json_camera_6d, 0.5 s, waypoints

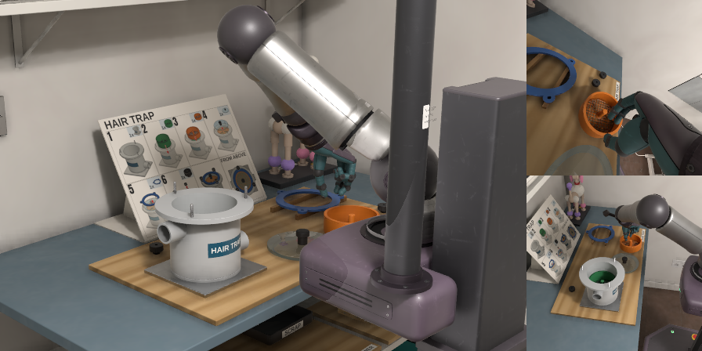R 155 34 1796, 0 96 29, 84 -16 51, 26, tips 15 27 124, 24 68 125, 6 67 125, -10 40 66, -21 39 59. Base. Camera 685, 0 -96 -29
{"arm": {"position": [0.155, 0.034, 1.796], "rotation": [-0.535, -0.247, 0.808, 0.845, -0.158, 0.511], "gripper": 0.026, "thumb": [0.015, 0.027, 0.124], "index": [0.024, 0.068, 0.125], "middle": [0.006, 0.067, 0.125], "ring": [-0.010, 0.040, 0.066], "little": [-0.021, 0.039, 0.059]}, "base": [0.000, 0.000, 0.000]}

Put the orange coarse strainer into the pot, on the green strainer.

{"arm": {"position": [0.206, 0.063, 1.842], "rotation": [-0.397, -0.265, 0.879, 0.918, -0.117, 0.379], "gripper": 0.026, "thumb": [0.015, 0.026, 0.124], "index": [0.024, 0.068, 0.125], "middle": [0.006, 0.067, 0.125], "ring": [-0.010, 0.040, 0.066], "little": [-0.021, 0.040, 0.059]}, "base": [0.000, 0.000, 0.000]}
